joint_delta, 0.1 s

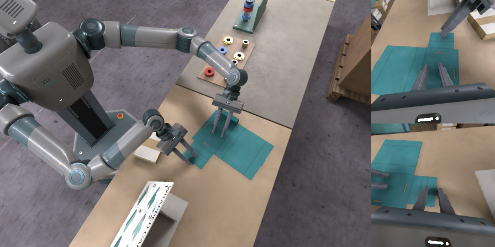R joints 72 1 -69 86 -146 92 73, 737 115 899, 61 9 -79, 1 -99 -11, 33. L joints 73 47 -65 67 -68 74 -60, 756 290 899, 19 -67 -72, -96 -27 0, 32. Torso joints 615. Base. Camera 962 -132 1855, -33 34 -88, 77 64 -4

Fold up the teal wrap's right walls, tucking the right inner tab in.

R507480493474499501496499 L494495492495490498499501 T499 B500500500
